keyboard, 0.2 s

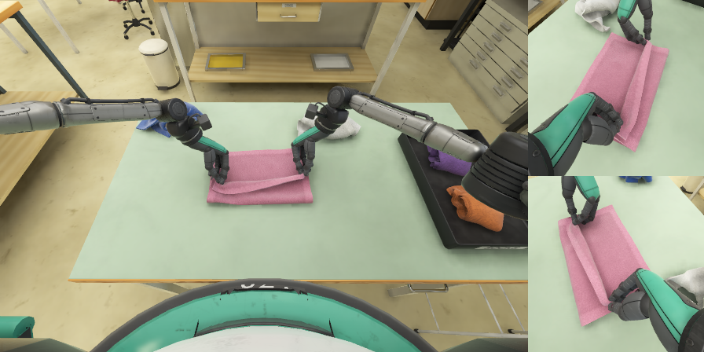R 116 533 362, 4 76 -65, -67 50 55, 0, tips 15 40 125, 20 54 126, 6 52 125, -13 50 122, -28 52 110. L -131 535 331, 4 77 -64, -63 -48 -61, 0, tips 15 -50 120, 21 -54 125, 3 -58 126, -13 -51 122, -28 -53 109. Base. Head 0 54. Camera 1372, 0 84 54, 100 0 0

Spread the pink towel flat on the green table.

R> z19 thumb -2 -32 9 index 1 19 3 middle 0 16 3 ring 0 11 0 little 1 10 -1 L> z23 thumb -2 28 8 index 1 -18 4 middle 0 -13 3 ring 1 -7 0 little 0 -10 0
